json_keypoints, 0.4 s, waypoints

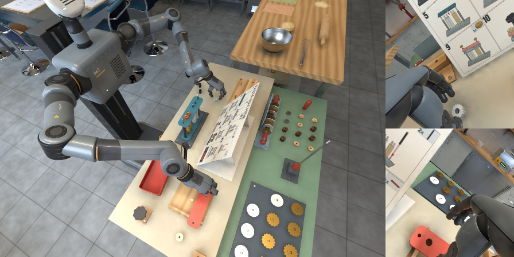R 744 -279 130, -1 0 -100, 100 0 -1, 70, tips 17 4 123, 27 90 125, 6 90 125, -13 40 67. L 591 281 38, 0 0 -100, -99 -13 0, 37, tips 17 -20 124, 26 -74 124, 6 -74 124, -13 -41 67. Base. Camera 816 -445 857, -27 46 -85, 90 43 -5
{"right": {"points": [744.5, -279.5, 250.2, 698.8, -279.2, 130.5, 788.5, -279.3, 129.9], "thumb": [16.7, 3.8, 123.5], "index": [27.5, 89.9, 125.0], "middle": [5.6, 90.1, 124.8], "ring": [-13.1, 40.1, 66.7]}, "left": {"points": [591.1, 280.8, 157.9, 562.8, 277.5, 37.9, 619.6, 284.6, 37.9], "thumb": [17.0, -20.2, 123.9], "index": [26.0, -74.2, 124.5], "middle": [5.6, -73.7, 124.3], "ring": [-13.1, -40.7, 67.0]}, "base": [0.0, 0.0, 0.000]}

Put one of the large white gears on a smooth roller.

{"right": {"points": [744.6, -279.4, 250.1, 698.8, -279.1, 130.5, 788.6, -279.3, 129.8], "thumb": [16.9, 4.4, 123.9], "index": [28.0, 90.1, 125.0], "middle": [5.6, 89.8, 125.2], "ring": [-13.1, 40.1, 66.8]}, "left": {"points": [593.1, 280.7, 138.0, 572.1, 278.9, 18.1, 613.1, 283.8, 17.9], "thumb": [17.0, -29.3, 123.9], "index": [25.7, -67.0, 124.5], "middle": [5.6, -66.0, 124.3], "ring": [-13.2, -40.7, 67.1]}, "base": [-0.1, 0.0, 0.000]}
